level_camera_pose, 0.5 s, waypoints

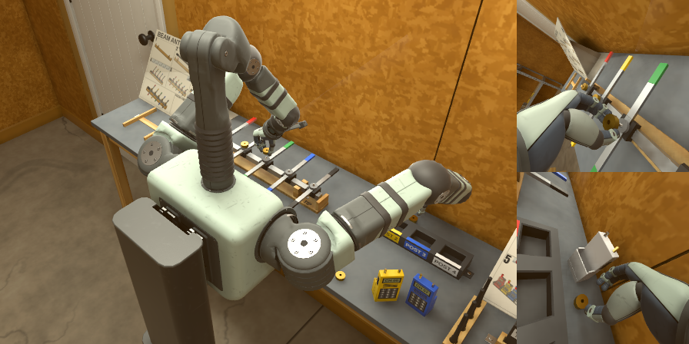R 458 966 968, -10 99 1, 5 -1 100, 35, tips 12 15 104, 20 63 105, 6 63 105, -9 34 55. L 9 916 1186, 0 100 0, 60 0 -80, 20, tips 13 -21 104, 20 -55 106, 5 -53 105, -9 -35 50. Base. Camera 1031, -1 65 76, 100 2 0
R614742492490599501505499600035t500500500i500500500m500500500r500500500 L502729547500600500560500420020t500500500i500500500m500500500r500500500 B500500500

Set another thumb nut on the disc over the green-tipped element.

R615742492490599501505499600035 L502732547498600501560502420006t500495499i499503499m500502500r500500501
